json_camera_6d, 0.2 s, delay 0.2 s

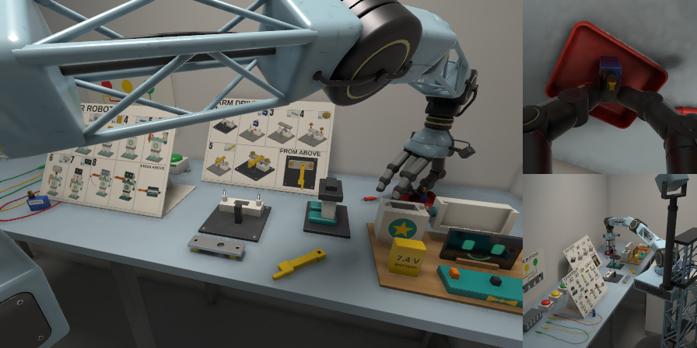R 448 42 697, -5 92 38, -97 5 -24, 14, tips 0 -20 175, 30 95 176, 0 17 177, -30 95 177. Base. Camera 369, 0 -91 -41
{"arm": {"position": [0.448, 0.042, 0.697], "rotation": [0.237, 0.384, -0.892, -0.970, 0.045, -0.239], "gripper": 0.014, "thumb": [0.000, -0.020, 0.175], "index": [0.030, 0.095, 0.176], "middle": [0.000, 0.017, 0.177], "ring": [-0.030, 0.095, 0.177]}, "base": [0.000, 0.000, 0.000]}

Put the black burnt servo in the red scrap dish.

{"arm": {"position": [0.448, 0.044, 0.697], "rotation": [0.238, 0.384, -0.892, -0.970, 0.046, -0.239], "gripper": 0.012, "thumb": [0.000, -0.021, 0.175], "index": [0.030, 0.095, 0.176], "middle": [0.000, 0.018, 0.177], "ring": [-0.030, 0.095, 0.176]}, "base": [0.000, 0.000, 0.000]}
